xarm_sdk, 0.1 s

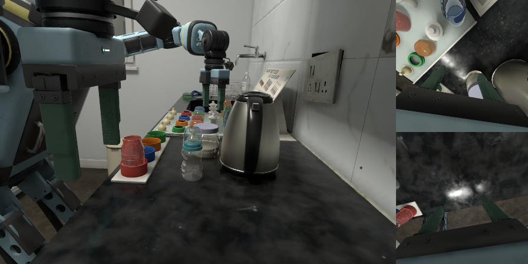R 402 -431 180, 0 1 -100, -1 -100 -1, 89. L 539 149 140, 1 -1 -100, 58 -81 1, 75. Base. Camera 534 -680 276, -5 96 -27, 100 6 3
right.set_servo_cartesian([401.9, -430.7, 180.0, -179.3, -0.1, -0.5])
right.set_gripper_position(686)
left.set_servo_cartesian([539.0, 148.7, 139.7, 179.3, -0.1, 35.7])
left.set_gripper_position(583)
base.move(0.0, 0.0, 0.0)

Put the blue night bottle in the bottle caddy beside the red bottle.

right.set_servo_cartesian([402.0, -430.7, 179.6, -179.3, -0.1, -0.4])
left.set_servo_cartesian([569.2, 193.5, 137.7, 179.4, -0.3, 35.7])
base.move(0.1, 0.1, 0.0)
